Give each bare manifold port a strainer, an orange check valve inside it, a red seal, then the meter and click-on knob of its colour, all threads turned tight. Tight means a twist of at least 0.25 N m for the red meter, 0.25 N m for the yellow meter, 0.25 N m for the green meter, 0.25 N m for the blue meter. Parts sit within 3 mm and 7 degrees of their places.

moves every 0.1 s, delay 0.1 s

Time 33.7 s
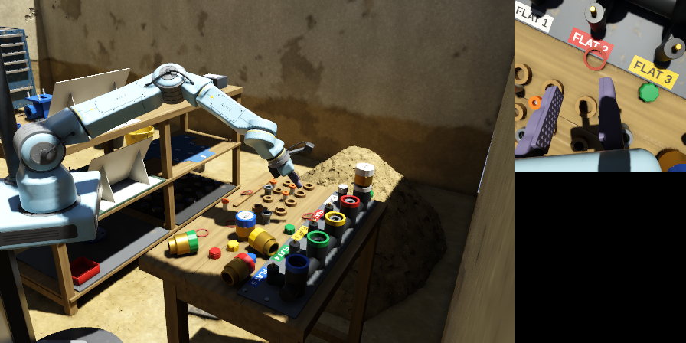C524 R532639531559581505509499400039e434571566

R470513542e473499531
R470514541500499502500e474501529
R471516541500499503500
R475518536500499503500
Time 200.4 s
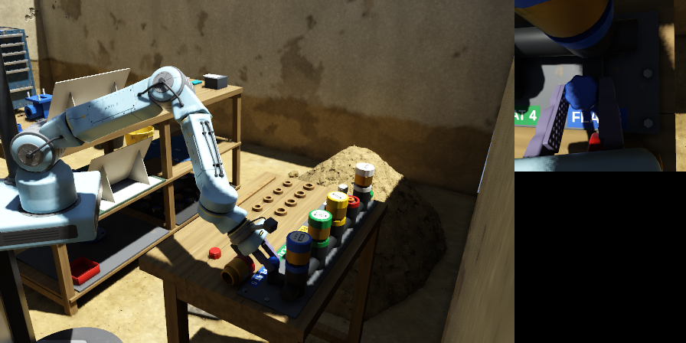C524 R512654449565572476464501407030e446564515

R500498501
hold
R500498501
R500490499
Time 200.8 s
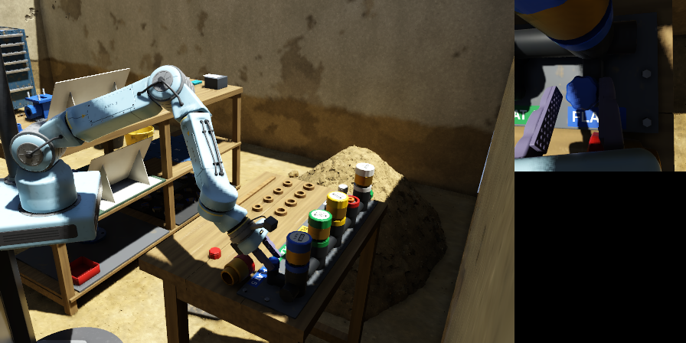C524 R512653449565572476464501407039e445564515

R499483498
R498486498
hold
hold
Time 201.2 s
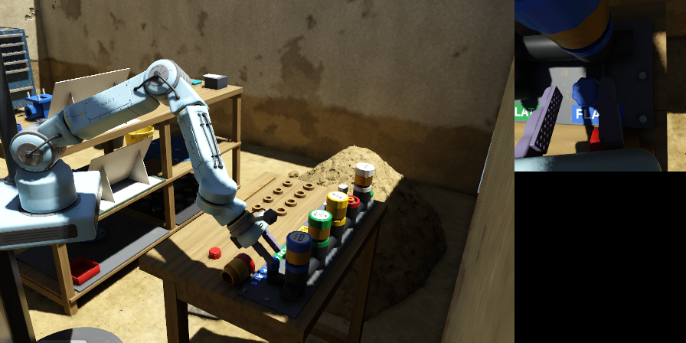C524 R512648449565572476464501407039e444560514

hold
hold
Re503506507
Re505513515
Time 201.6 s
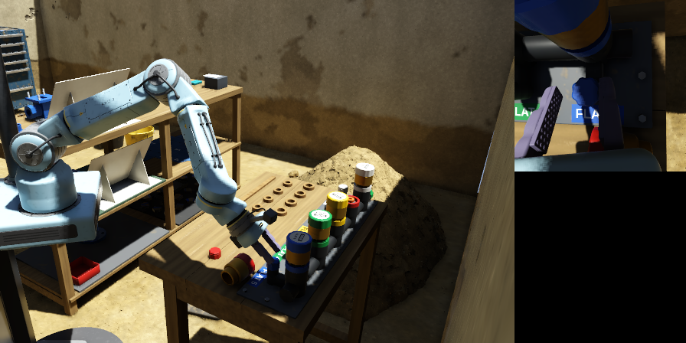C524 R512648449565572476464501407039e444560514

Re506516518
Re506517517
R501500500e506518517
Re505517514
